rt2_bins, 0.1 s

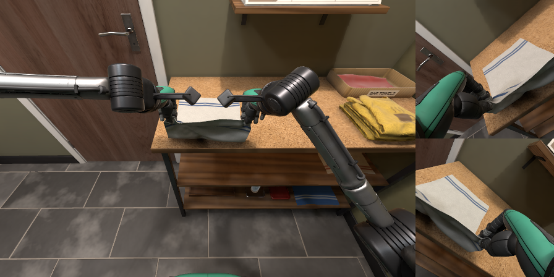R 530 -113 923, 14 0 -99, 99 6 14, 0, tips 14 45 124, 23 52 126, 4 50 125, -13 47 122, -28 49 109. L 534 105 929, 16 -2 -99, -99 7 -16, 0, tips 16 -40 125, 23 -53 126, 3 -49 125, -12 -46 122, -28 -88 110. Base. Head 0 38. Camera 158 0 1255, 67 0 -74, 0 -100 0

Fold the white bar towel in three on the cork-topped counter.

0 135 128 127 128 129 128 255 128 128 128 128 128 128 128 128 128 128 128 128 128 128 128 136 128 128 128 130 128 255 128 128 128 128 128 128 128 128 128 128 128 128 128 128 128 128 128 128 128 128
